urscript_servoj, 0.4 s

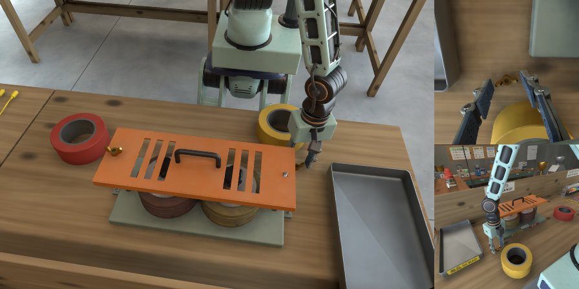R joints -10 36 21 125 -31 24 -140, 371 185 29, 0 0 -100, 27 -96 0, 52. Torso joints 388. Base. Camera 909 30 729, -63 -9 -77, -15 99 1
servoj([-0.1672, 0.6243, 0.3742, 2.1831, -0.5438, 0.4191, -2.4401])
rq_move(159)
set_torso([0.388])
set_base([0.000, 0.000, 0.0000])

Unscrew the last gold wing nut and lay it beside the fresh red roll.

servoj([-0.0976, 0.4895, 0.4485, 2.1882, -0.4060, 0.5375, -2.3842])
set_base([0.000, 0.000, 0.0002])
